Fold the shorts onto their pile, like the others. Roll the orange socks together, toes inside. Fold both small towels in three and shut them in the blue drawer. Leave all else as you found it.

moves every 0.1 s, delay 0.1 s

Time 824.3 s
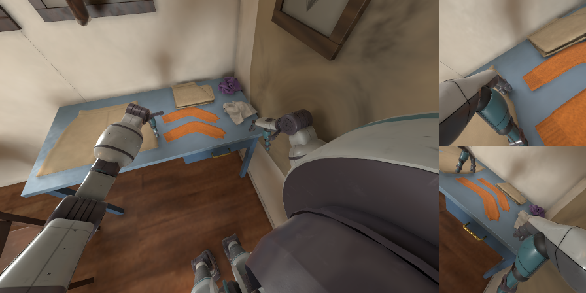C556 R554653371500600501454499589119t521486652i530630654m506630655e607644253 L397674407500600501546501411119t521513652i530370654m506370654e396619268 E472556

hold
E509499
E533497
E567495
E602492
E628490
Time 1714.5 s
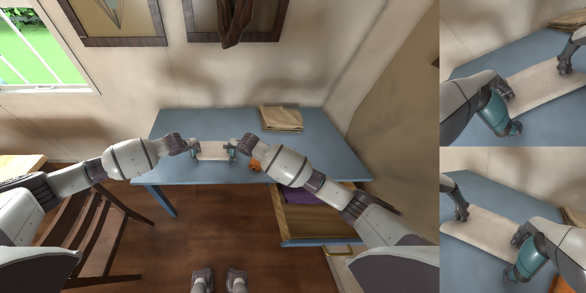C550 R516674382479598494501507600062t521517654i530599654m506599655e619621286 L468674382521598493499493400062t521483653i530401655m506401654e365599290 E500550

R500502476 L501501475
R501502476 L501502475
R501502476 L501502476m500501500
R500501476 L501503476
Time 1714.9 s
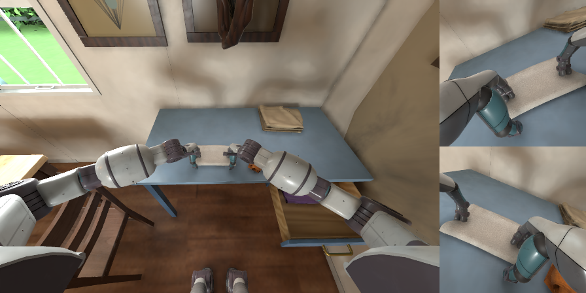C550 R516674372479598494501507600062t521517654i530599654m506600655e622623281 L468674372521598493499493400062t521483653i530401655m506401654e362599285 E500550

R500502477 L502503477
R501501478 L501503477m499501500
R501501478 L500502478
R500501479 L500501478
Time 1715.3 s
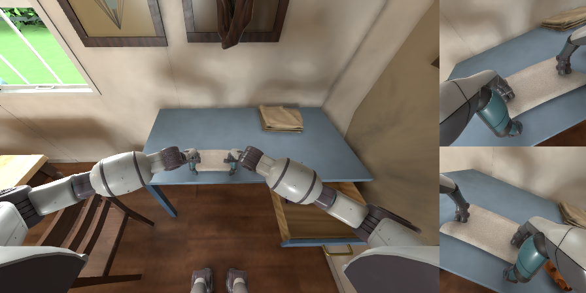C550 R516674363479598494501507600062t521517654i530599654m506600655e625623275 L468675363521598493499493400062t521483653i530401655m506401654e360600280 E500550

R500501480 L501501479
R500501481 L501501480
R501501481 L500501482
R500501482 L500501482
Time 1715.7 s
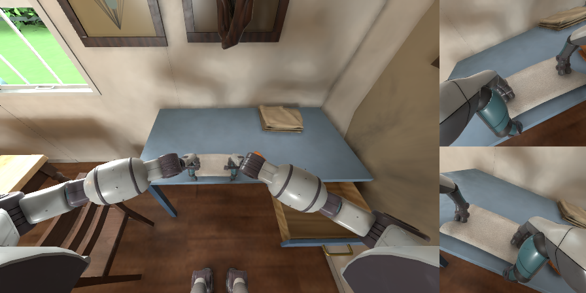C550 R517674355479598494501507600062t521517654i530599654m506600655e627624271 L469675355521598493499493400062t521483653i530401655m506401654e357600275 E500550

R500501484 L501501483m500501501
R500501485m499499500 L501501484
R501501486 L501501486
R501501488 L500501488
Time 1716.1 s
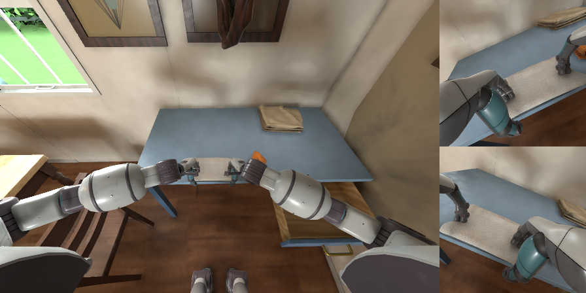C550 R517674348479598493501507600062t521517654i530599654m506599655e629624267 L469675348521598493499493400062t521483653i530401655m506401655e356601272 E500550

R500501491m500499500 L500502491
L500502495
Lm500500499
R500501500
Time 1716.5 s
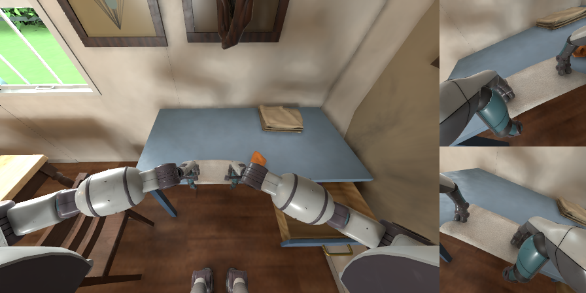C550 R517674345479598494501507600062t521517654i530599654m505599654e630625265 L469675344521598493499493400062t521483653i530401655m506401655e355601270 E500550

Rm501499500
hold
L500501500500500500500e498493505
Le497487511
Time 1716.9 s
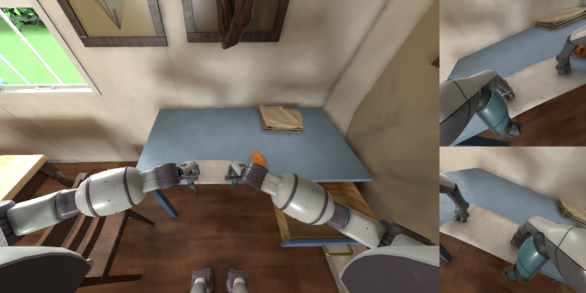C550 R517674344479598493501507600062t521517654i530599654m506599654e630624265 L469675344521598493499493400062t521483653i530401655m506401654e355601270 E500550

Le497483515
L500501500m500500501e497484515
Le498483515
Le498483515
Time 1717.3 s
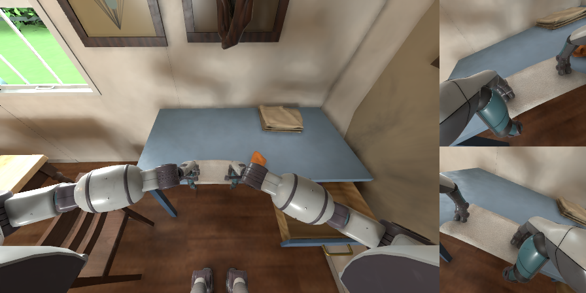C550 R517675344479598493501507600062t521517654i530599654m506599654e630624265 L469675344520598493499493400062t521483653i530401655m506401654e354595275 E500550

Le499483515
Le499485513
Rm499500500
hold
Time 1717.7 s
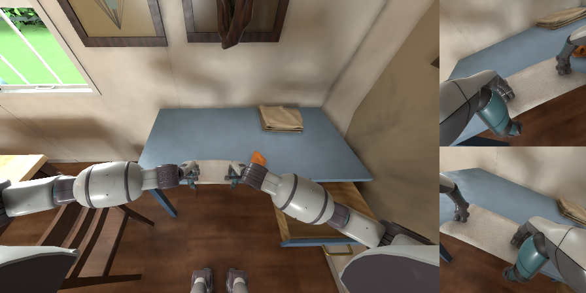C550 R517675345479598493501507600061t521517654i530599654m506599654e630625265 L469675344520598494499494400062t521483653i530401655m506401655e353589281 E500550

hold
Rm500501501
Lm500499500
R500501500
R500500500 L500500500
R500496500 L500496500
R500492500 L500492501
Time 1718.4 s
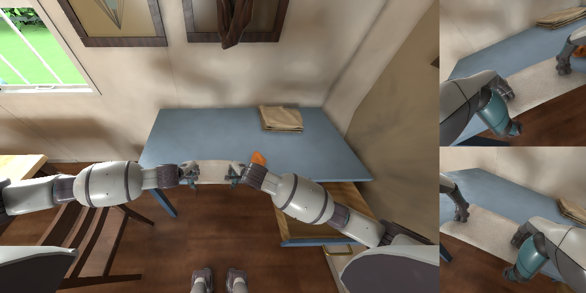C550 R517674345479598493501507600062t521517654i530599654m506599655e630624265 L469675344520598493499493400062t521483653i530401655m506401654e353588281 E500550

R500492501 L500492501
R500494502 L500494502
R500498505m500500499 L499497505
R499500507 L499500508
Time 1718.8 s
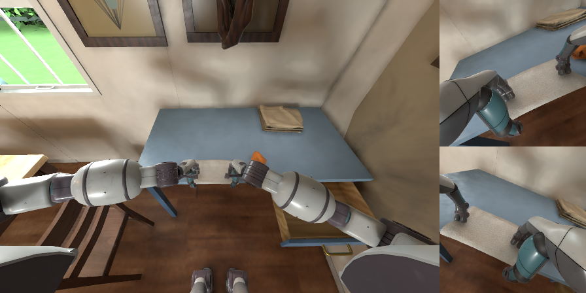C550 R517672345479597493501507600062t521517654i530599654m506600655e630624266 L469672345521598493499493400062t521483653i530401655m506400655e353587281 E500550

R499504506 L500504506
R500507503 L500508503
R500509501 L500509500
R500509499 L500508499
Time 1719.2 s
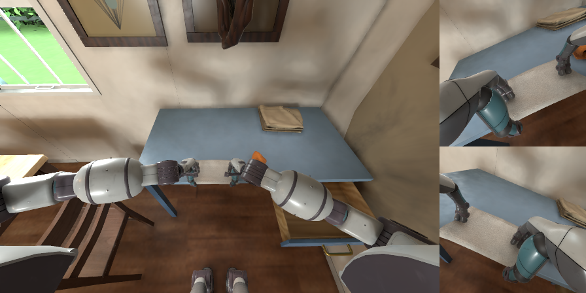C550 R517673347479597493501507600062t521517654i530599654m506599654e629624266 L469674347521598493499493400062t521483653i530401655m506400655e353587282 E500550

R500506498502499500500 L501505498502500500500
R500505497504499500500 L500504497504499499500m500501500e499503497
R500505494508499500500m500500501 L500505494507499499500
R501507492510500500500e505503482 L500506492510499500500
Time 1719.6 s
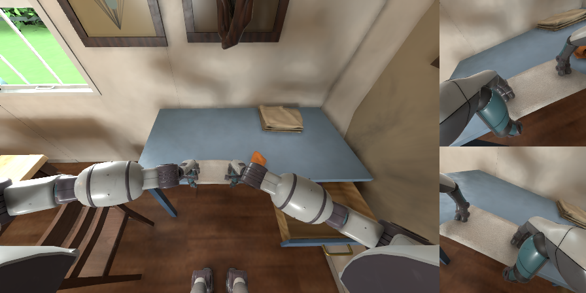C550 R517675347479598497500503600062t521517654i530599654m506600654e629625265 L469675346521598497500497400062t521483653i530401655m506400655e353589281 E500550

R501507491513500500500e506503477 L501507490513500500500
R501509490515500500500e504505473 L501508489515499500500
R500510489516499500500m500498500 L501509489517499500500
R500510490517499500500 L501508489517499500500m500502500
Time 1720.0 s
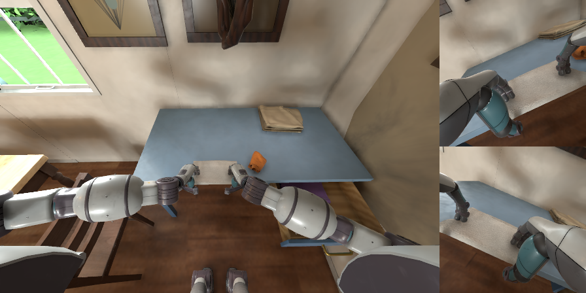C550 R517677344479597515499484599063t521517654i530599654m506602655e631626256 L469677344521597515501515401063t521483653i530400655m506399655e353593276 E500550

R500510491516500501500m500496500 L500508491517500500500
R500510493516500501500t500501500m500498500 L500508493516500500500m500501500
R500509494515500500500t500500499i500499500m499496500 L500508495515500500500i500501500m500503500
R500509495515500500500t500501499i500498500m499499499e495508475 L501508496515500499500t500499500i500502500
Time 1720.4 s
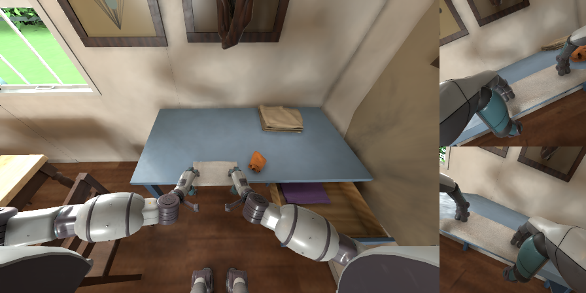C550 R517680342479591537498462593063t521517654i530599654m506602655e631630244 L469680341520591537501537407063t521483653i530400655m506399655e353601267 E500550

R500509497515500501500t500504499i500497500m500497499 L501507497516500499500t501497500m500501500e506515489
R500509498515500501500t500501500i500499500m500499499 L500507497516499500500t501493500i500504500m500502500e508516491
R500508499515500500500t500502500i500498500 L501506498516500500500t500498500i500502500m500504500e509516492
R500507499515500500500t500506500i500495500m500497500 L501507499515500500500t500497500i500503500m500503500e509515492
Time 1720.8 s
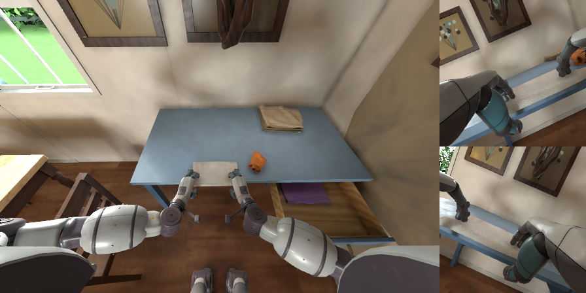C550 R517682342478581554498444583060t521520653i530598654m506602654e629633234 L469682341520581555501556417057t522479653i530403655m506400655e356607263 E500550

R500506499514500501500t500502500i500497500 L500506499514500500500t499500500e509514494
R500505499513500501500t500503500i500495500m500494500 L500504499513500500500t500498500i500504500m500504500
R500505499511500500500 L501505499511500500500t500501500i500501500m500502500
R500502500511500500500t500502500i500495500m500494500 L501502500511500500500t500497500i500503500
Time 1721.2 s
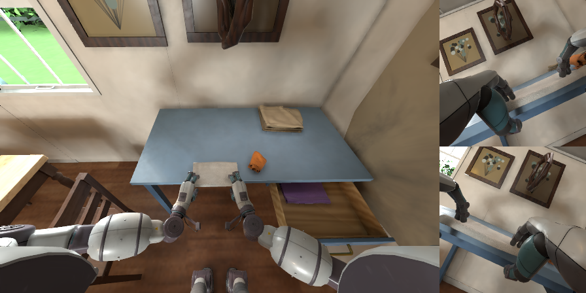C550 R517683342478569569498429571054t521523653i530595655m506600654e625636228 L469683341520569569500571429053t521478653i530406655m506403655e359612260 E500550

R500502500510501501500t500503500i500495500m500492500 L500502500510500500500t500499500m500502500
R500501500509501501500i500495500m500489500 L500500500509500500500t500496500i500506500m500506500
R499500500506500500500t500502500i500495500m500489500 L500499501507500500500t500496500m500509500
R500499500504500500500t500504501i500495500m500495500 L500499500504500499500t500494500i500506500m500507500
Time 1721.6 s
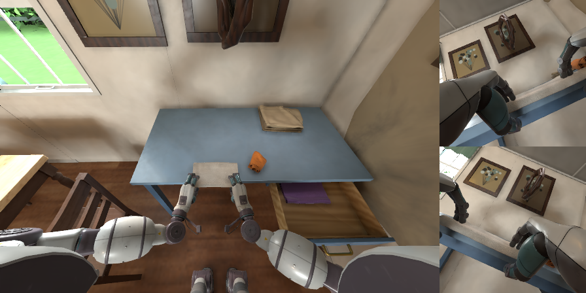C550 R517683343478560577499421561045t521526653i530590655m506592655e623638226 L469683342520560578500579439047t521476653i530410655m506407655e361615259 E500550

R500498500502500500500t500507501i500495500 L500499500t500492500i500506500m500506499
R500498500t500504500i500495500m500500499 L501498500t500496500i500506500m500506499
R500498500t500505500i500494500 L500497500t500497500i500506500m500506500
R500498500t500505500i500494500 L500497500t500496500i500506500m500505500
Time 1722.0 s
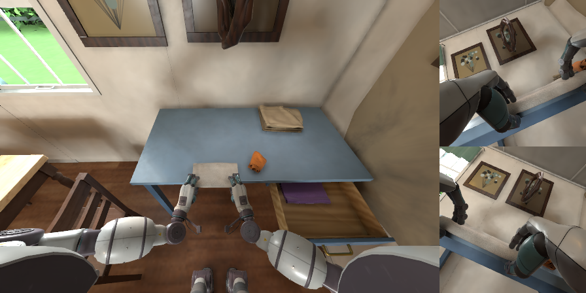C550 R517682343478558579499419559036t522531653i530585655m506590655e623638226 L469682342520558579501581441034t522469653i530417655m506414654e362616259 E500550

R500497500i500494500 L500497500i500506500m500505500
R500497500t500505499i500493499 L500497500t500495500i500506500m500506500
R500497500t500505499i500493499 L500497500t500493500i500506500m500506500
R500497500i500493499 L500497500t500496500i500507499m500506499
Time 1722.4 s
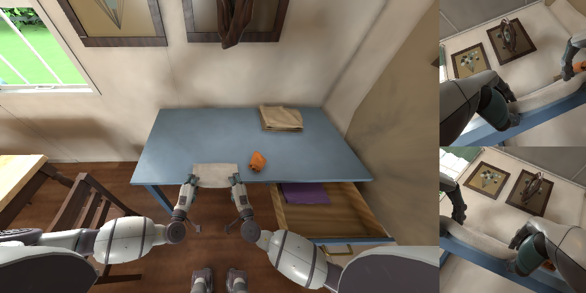C550 R517681343478558579499419559029t522535654i530579655m506590654e623638226 L469681342520558579501581441025t522466653i530422655m506419655e361616258 E500550

R500496500 L500496500t500495500i500507499m500507499
R500496499t499503500i500494499 L500497499t500494499m500506499
Rt499504500i499494499 L500498499m500506500
Lt500495499m500502499
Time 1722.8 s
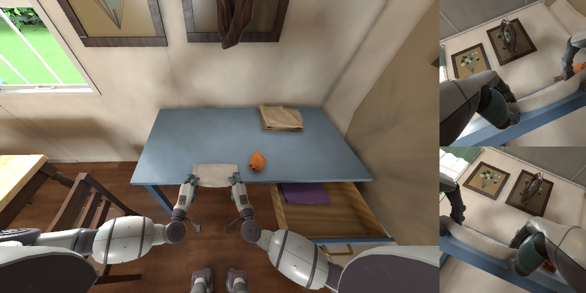C550 R517679343478558579499419559025t522537653i530575655m506590654e623637226 L469679342520558579501581441017t522463654i530427655m506425655e361615258 E500550

Rt500505500i500496500 Lt500489497i500507498m500503498
Rt500505500i500495500 Lt501483495i500511496m500505497
Rt500505500i500495500 Lt501481494i500513495m500507497
Rt500506499i500493499 Li500511496
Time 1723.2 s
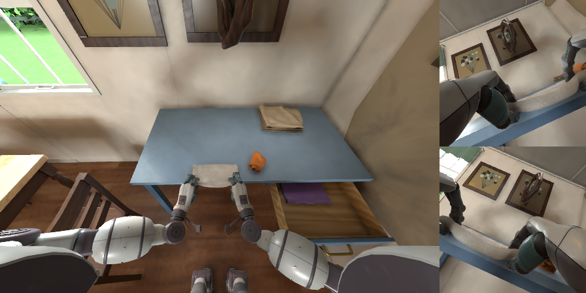C550 R517679343478558579499419559020t521540654i530571655m506590654e623637226 L469679342520558579501581441010t523459653i530430654m506428654e361615258 E500550

Rt500507499i500498499
Rt500504499i500496499
Rt501510497i499492497m500498500
Rt502516495i499487496m500496499
Rt502519494i499485495m500495499
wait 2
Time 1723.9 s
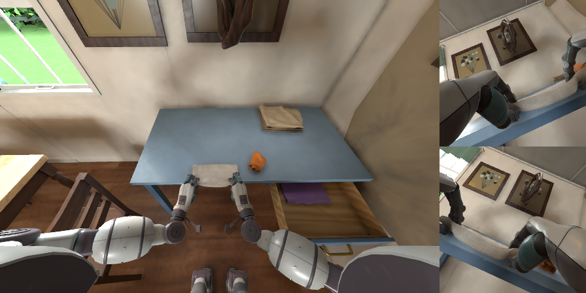C550 R517679343478558579499419559014t521544653i530570656m506586653e623637226 L469679342520558579501581441008t523458652i530430654m506429653e361615258 E500550

Rt502518494m500498500
Ri500485495
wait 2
Rt502519494
hold
R500497502i498484494m500499500 L500495502
R500489504498500500500 L500487505499500501500e496493505
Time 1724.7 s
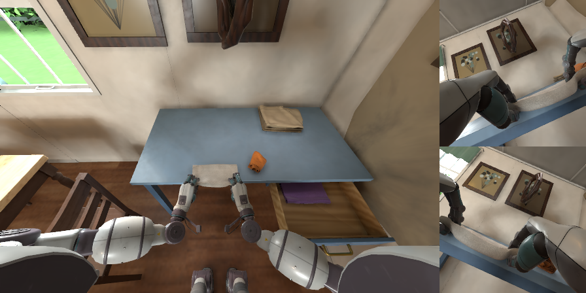C550 R517679343478558579499419559012t521544654i531570656m506583653e623637226 L469679342520558579501581441008t523458652i530430654m506429653e361615258 E500550

R500481507496500500500 L500480507497500501500e493488506
R500478507495500500500 L499478508496500501500t500485496e491486505
R500477506495500500500 L499478506495500500500e491487503
R500479503495500499500 L500479504495500500500e491488503
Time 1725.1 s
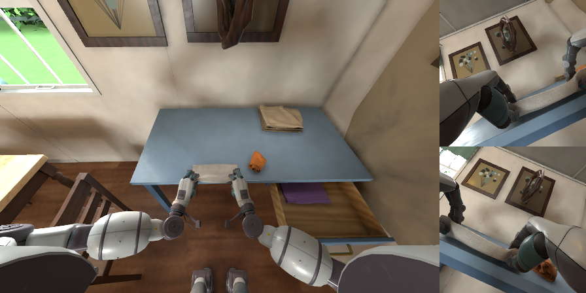C550 R517673345478561576499422562011t520545653i529570656m506582653e625636227 L469673344520560577500579438008t523458652i530430654m506429653e358611260 E500550

R500478503495500499500 L500478503495500500500i499511496
R500478503494500500500 L500478503494500500500t500485495
R500479502494500500500e509492511 L500478502494500500500
R500479501494500500500e509492513 L499478501494500500500
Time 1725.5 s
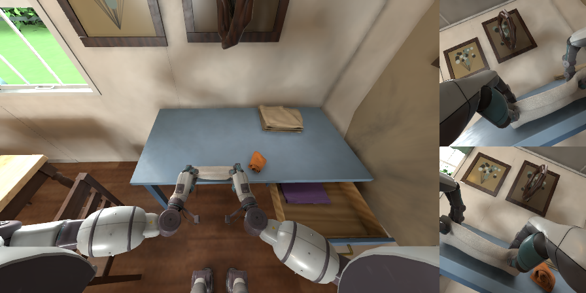C550 R517663346478567571499427569011t520544654i529570656m506582653e627634229 L469663345520567572501573431008t523458653i530430654m506429653e355606261 E500550

R501478500493500500500 L500479499494500500500
R501480499492500500500 L500481498493500500500
R501478498493500500500t503519494 L500478498493500500500
R500478497493500500500 L500478498492500500500e492484506
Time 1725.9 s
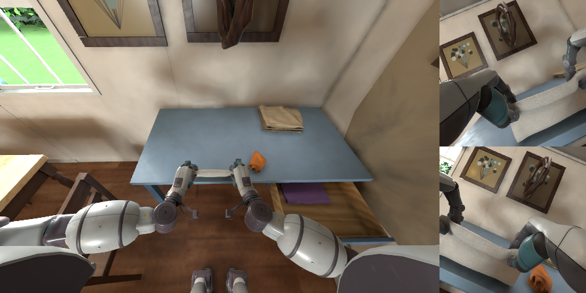C550 R517655346478574564499434575011t520544654i529569656m506582653e631631234 L469655345520573565501567425008t523458653i530430654m506430653e352601262 E500550

R500479496492500499500 L499479496491500500500
R500479496491500499500 L499479496491500500500
R501480495490500500500 L500480494491500500500
R501480493490500500500e506492518 L500480493491500500500
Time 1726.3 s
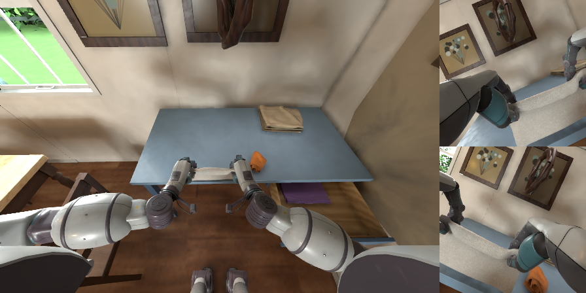C550 R517647343479580556499443582011t520544654i529569656m506582653e633629238 L469647343520580556501557418008t523458653i530430654m506430653e349595263 E500550

R501484494492500500500 L500484494493500500500
R500491497 L500491497496500500500
R500498499
hold
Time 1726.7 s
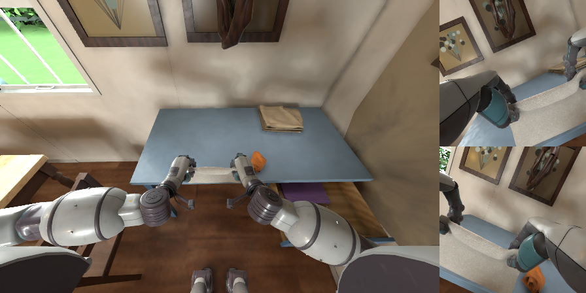C550 R518642341478585549499450587011t520544654i529569656m506582653e634627244 L469642341520584550501551414008t523458653i530431654m506430653e347591264 E500550

hold
hold
hold
hold
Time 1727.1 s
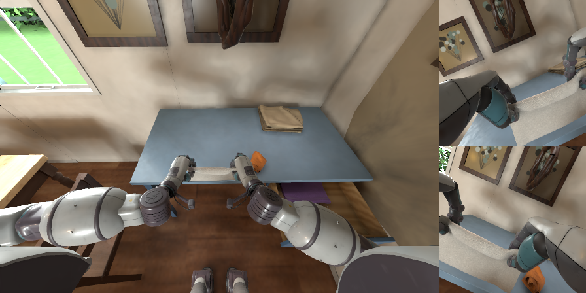C550 R517642341478585549499450587011t520544654i529569656m506582653e634627244 L469642341520584550501551414008t523458653i530431654m506430653e347591264 E500550

L500500499
hold
hold
hold
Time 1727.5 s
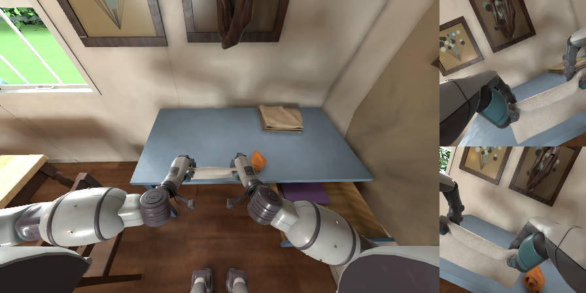C550 R517642341478585549499450587011t520544654i529569656m506582653e634627244 L469642340520584550501551414008t523458653i530431654m506430653e347591264 E500550

hold
hold
hold
hold
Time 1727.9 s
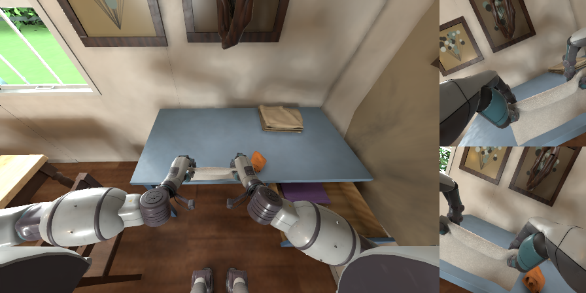C550 R517642341478585549499450587011t520544654i529569655m506582653e634627244 L469642340520584550501551414008t523458653i530431654m506430653e347591264 E500550

hold
hold
hold
hold
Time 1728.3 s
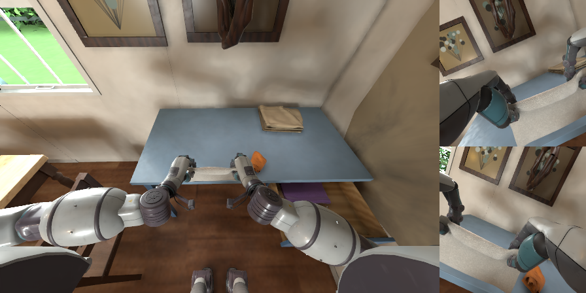C550 R517642341478585549499450587011t520544654i529569656m506582653e634627244 L469642340520584550501551414008t523458653i530431654m506430653e347591264 E500550

hold
hold
hold
B500500496
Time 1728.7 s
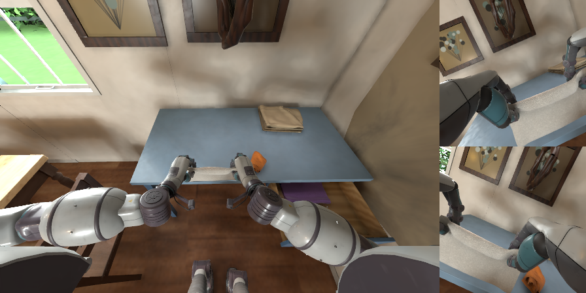C550 R517642341478585549499450587011t520544654i529569656m506582653e634627244 L469642340520584550501551414008t523458653i530431654m506430653e347591264 E500550

B500500486
B500500471
B500500455
L500500500 B500500442
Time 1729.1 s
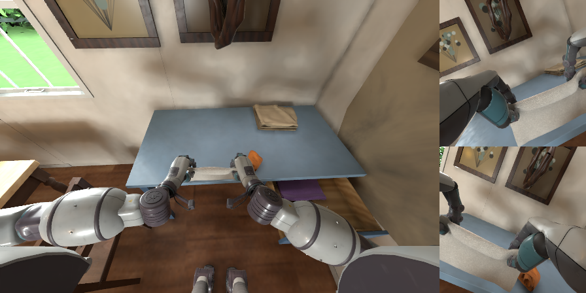C550 R518642341479585549499450587011t520544654i529569655m506582653e634627246 L469642340520584550501551414008t523458653i530431654m506430653e347591262 E500550

B500500431
Lt500484495 B500500425
Rm500499500 B500500421
B500500422
